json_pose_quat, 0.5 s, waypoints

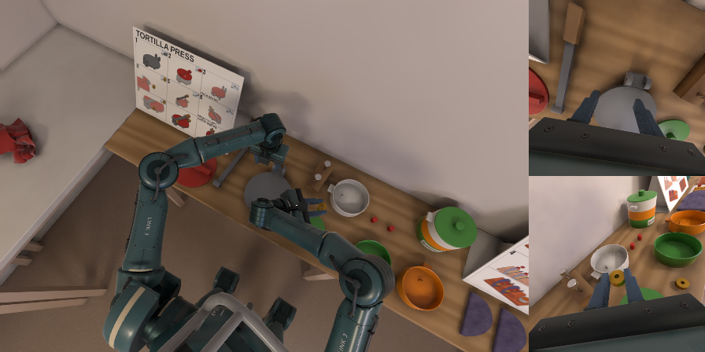R 496 -57 116, 58 -67 -47, -75 -66 0, 25. L 559 156 88, -6 0 -100, 8 -100 0, 60. Base. Camera 217 4 923, 33 16 -93, 47 -88 2
{"right": {"position": [0.496, -0.057, 0.116], "rotation": [0.215, 0.780, -0.354, 0.469], "gripper": 0.025}, "left": {"position": [0.559, 0.156, 0.088], "rotation": [0.001, -0.999, -0.038, 0.032], "gripper": 0.060}, "base": [0.000, 0.000, 0.000]}

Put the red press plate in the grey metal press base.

{"right": {"gripper": 0.000}, "left": {"position": [0.519, 0.243, 0.086], "rotation": [0.040, -0.958, 0.244, 0.145], "gripper": 0.046}}
